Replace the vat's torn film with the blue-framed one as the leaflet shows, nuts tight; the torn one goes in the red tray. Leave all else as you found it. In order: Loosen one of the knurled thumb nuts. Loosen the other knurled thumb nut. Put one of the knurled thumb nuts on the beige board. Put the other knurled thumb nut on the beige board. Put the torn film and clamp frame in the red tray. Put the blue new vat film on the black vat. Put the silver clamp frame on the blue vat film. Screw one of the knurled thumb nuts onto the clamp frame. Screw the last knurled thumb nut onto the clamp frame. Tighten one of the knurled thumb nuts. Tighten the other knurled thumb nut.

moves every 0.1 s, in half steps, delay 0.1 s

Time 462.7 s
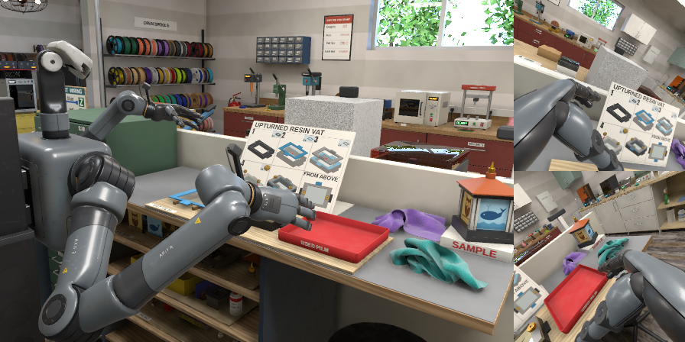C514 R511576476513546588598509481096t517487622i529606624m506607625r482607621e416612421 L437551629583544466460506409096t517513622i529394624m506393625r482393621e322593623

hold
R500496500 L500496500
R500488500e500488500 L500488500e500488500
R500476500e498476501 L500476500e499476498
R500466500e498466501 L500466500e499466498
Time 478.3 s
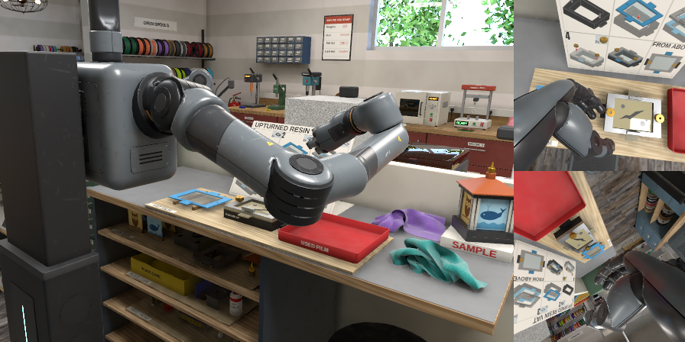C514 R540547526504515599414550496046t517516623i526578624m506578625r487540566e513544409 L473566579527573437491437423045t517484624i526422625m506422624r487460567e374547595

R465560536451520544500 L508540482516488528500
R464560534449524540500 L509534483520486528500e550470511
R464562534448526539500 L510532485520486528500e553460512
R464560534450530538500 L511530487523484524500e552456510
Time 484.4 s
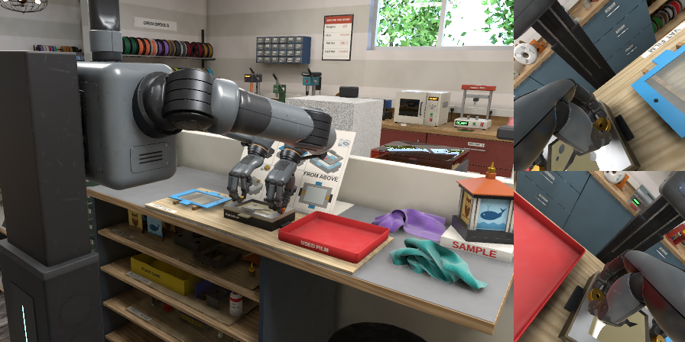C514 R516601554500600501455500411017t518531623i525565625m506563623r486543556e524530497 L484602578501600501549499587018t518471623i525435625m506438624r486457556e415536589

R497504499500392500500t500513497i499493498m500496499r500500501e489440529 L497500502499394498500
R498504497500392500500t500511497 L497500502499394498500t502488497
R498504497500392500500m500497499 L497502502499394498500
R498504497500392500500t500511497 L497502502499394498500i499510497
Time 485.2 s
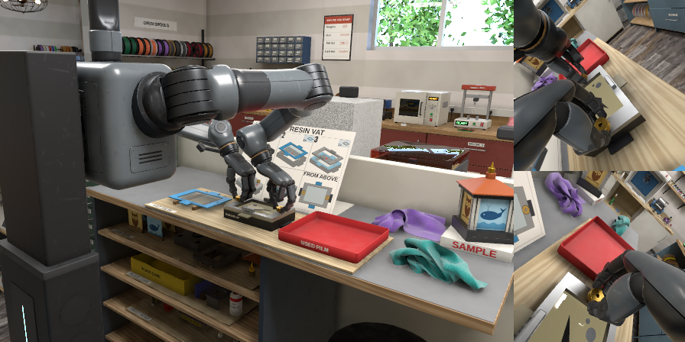C514 R515601554501600500590499456018t518531623i525566624m506564624r486543557e526510496 L483602578500600501414500551018t517470623i525435625m506437624r486457557e380530600

R500504496501466502500 L496500500499466498500
R499504498500490500500
R499504498
hold
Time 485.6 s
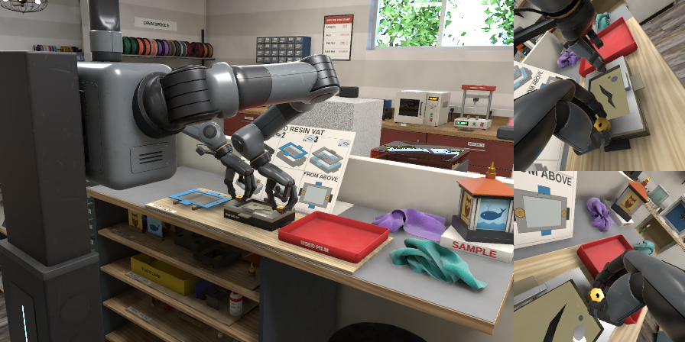C514 R515601554501600500597499478018t517530623i525566624m506564624r486543557e527508494 L483602578501600500405501530018t517470623i525435625m506437624r486457557e380524601

R501506497501502502500t500505499i500497500m500498500 L497502499501502502500t501494499i499506499m500503499
R501506497501504502500t500501500i500499500m500499500 L497502499500504504500t500499500i500501500m500501500
R501506497501512502500t500499500i500501500m500501500 L496504500500514504500t500501500i500499500m500499500
R502508499498526501500t500499500i500502500m500502500 L497504499501528502500t500502500i500499500m500499500
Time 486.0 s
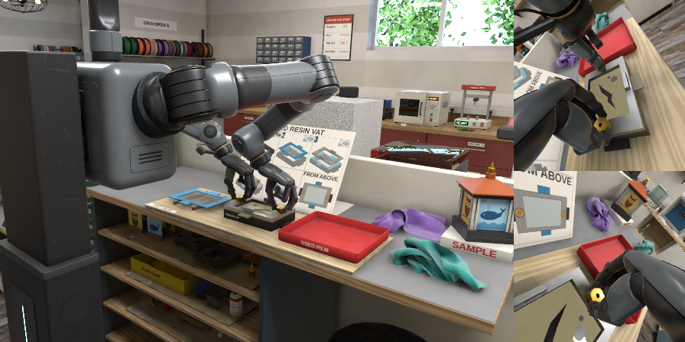C514 R515601554500600500597500476019t517530623i525566625m506564624r486543557e527508494 L483602578500600500405500531019t517471623i525434626m506437625r486457557e380524601

R500506500498550501500t500498500i500502500m500503500 L498504501501548502500t500502500i500499500m500498500
R499502503500578500500t500498500i500503500m500503500 L498504501501576502500t500503500i500498500m500497500
R501500502499596498500t500491500i501508500m500509500r500499503 L499502498498598501500t500508500i501493499m500491500r500501503
R501500502499604498500t500490500i501508500m500510500r500499505 L499502498498606501500t500510500i501489498m500487499r500501505
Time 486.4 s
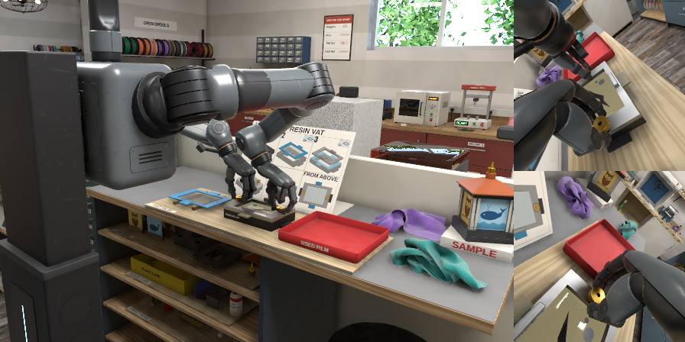C514 R516602554500600500581500442024t517527623i526569625m506567624r486543557e525513498 L483602578499600501423499563024t516473623i526431626m506434625r486457557e383531600

R503500501500608500500r500499505 L503500501500608500500i501493499r500501505
R503500501498608501500r500499505 L504498500500608500500m500496500r500501505
R502502499498606501500r500499505 L503498498500608500500r500501504
R503502498499606498500r500499504 L503498498501610502500r500501504
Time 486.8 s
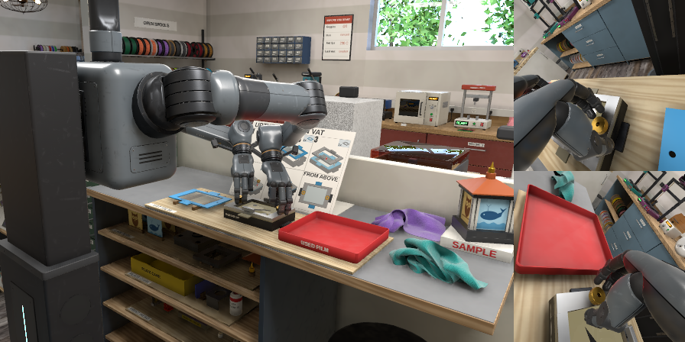C514 R516602554500600500513500401042t517518623i526577625m506576624r487542562e523523501 L483602578500600500493500600044t516482623i526422624m506421624r487458562e402536595

R503500498499590498500 L503498501501592502500i500501500m500501500r500501503
R503500498500548500500 L503498501503548501500
Rm500500501
L498500501503502501500
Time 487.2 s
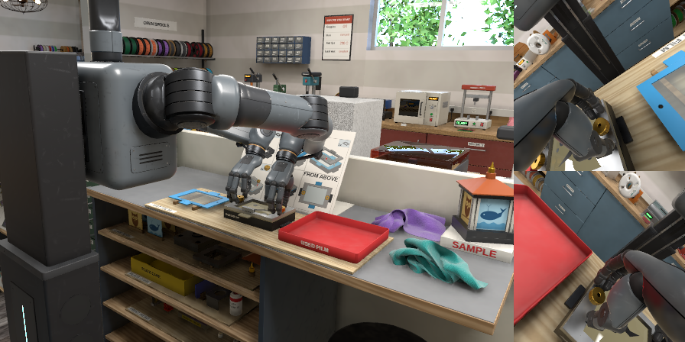C514 R516602554500600500453499412044t516516623i526577625m506577624r487541566e524529497 L484602578500600499553501585044t516483623i526423624m506423625r487460567e419533587

R498500501t502500500
Rt501500501
R500500500500500500500t500502501i500499500m500498500 Lt500499500i500501500m500502500
R502498499500510500500t500503500m500498499 L503500501500510500500t501497500m500501500
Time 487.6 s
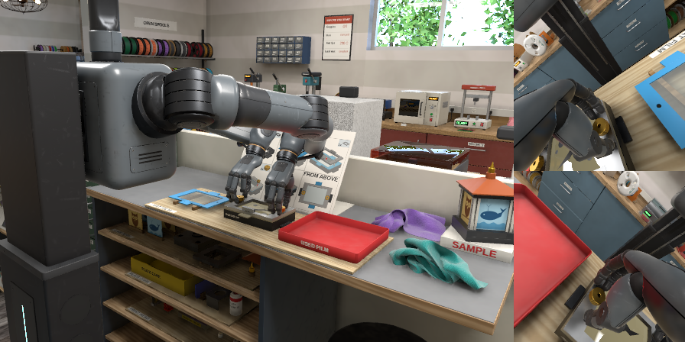C514 R516602554500600500453500412044t518517623i526577625m506577625r487541566e525529497 L483602578499600500554501584043t516483623i526423624m506423624r487460567e419533587

R503496501500526500500t500508499i500496500m500496499r500500498 L503500501502526499500t500499500m500501500
R503496501500554500500t499501500i500499500m500499500r500500501 L503500501502554499500t500497500i500501500m500501500
R502500499500584500500m500501500 L503498498500584500500t500501500
R502500496500598500500 L502498496501598502500t500497500m500501500
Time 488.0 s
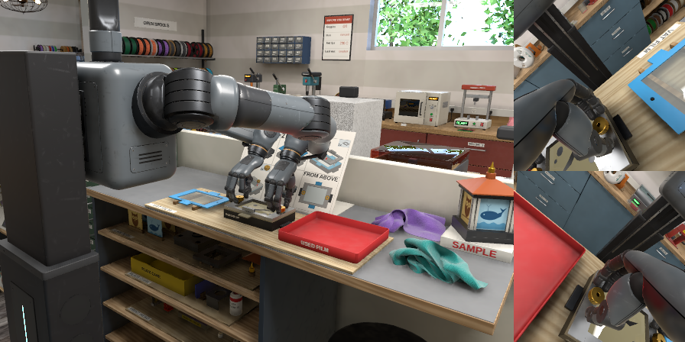C514 R516602554500600500434500424036t517522623i526574625m506573624r487541565e526531494 L484602578500600500571500570040t517481623i526424624m506424624r487460567e423532585

R503498494498602501500m500501500e532504422 L502498496501600502500t500501500
R500498496498604501500 L500498496501602502500
R499498498500604500500 L496498498501604502500
R499498498500602500500 L497500499500602500500
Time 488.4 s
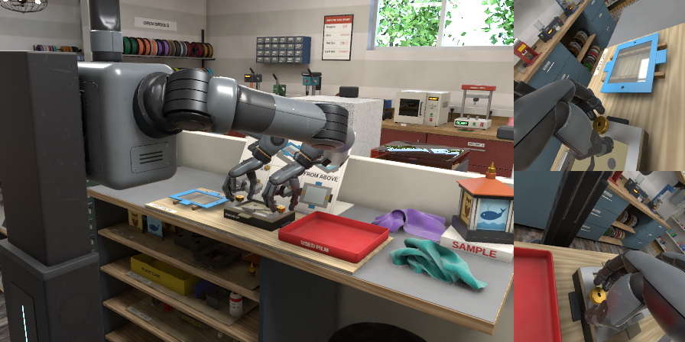C514 R517602553501600500400500491040t517519624i526575625m506575624r487541567e532532478 L484602577500600500600500501039t517481623i526425624m506425624r487460567e430525580

R498500497500604500500 L499500498500602500500
R498500497500604500500 L499498498501600502500
R496498498501598502500 L497498499501596502500
R497498499503566501500 L497500499498566501500
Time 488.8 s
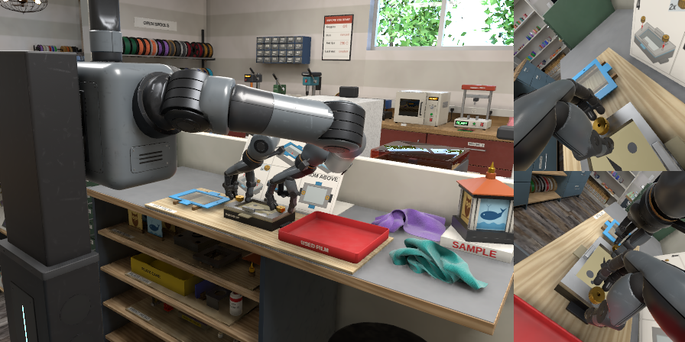C514 R517602553501600499429501571040t517519624i526575625m506575624r487541567e536527455 L484602577500600501565501424040t517481623i526425624m506425624r487460567e427512583

R496498500503526501500 L497500499498526501500
R499500503
hold
R502500499500500500500
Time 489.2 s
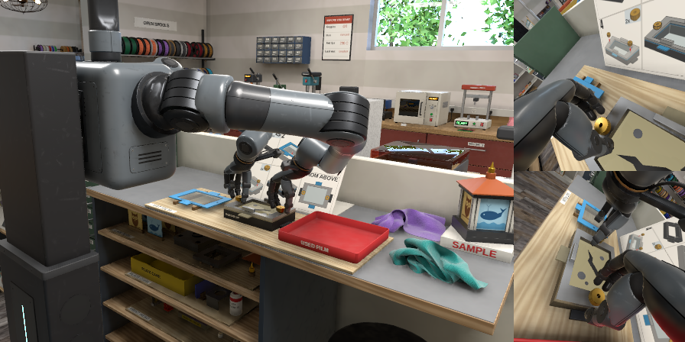C514 R516602553500600500445500584040t517519624i526575625m506575624r487541567e536525452 L484602577500600500548500412040t517481623i526425624m506425624r487460567e426511584

hold
hold
R498500501 L499498498
hold
